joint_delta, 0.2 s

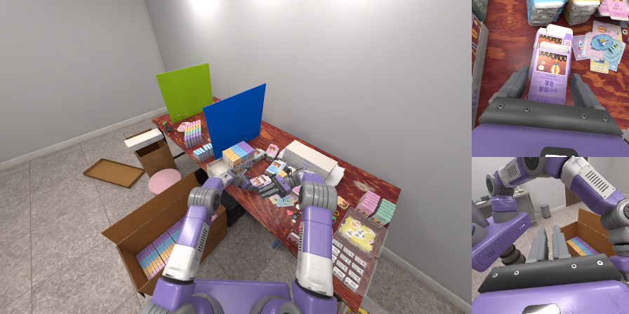R joints 0 57 -27 73 58 115 37, 457 -112 261, -42 90 -11, 91 42 0, 14. L joints -13 78 -10 56 53 30 86, 664 -89 60, 35 -61 -71, -87 -50 0, 79. Torso joints 202. Camera 52 2 895, 72 2 -70, 3 -100 0

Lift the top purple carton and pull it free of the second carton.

L501500502502500498497479
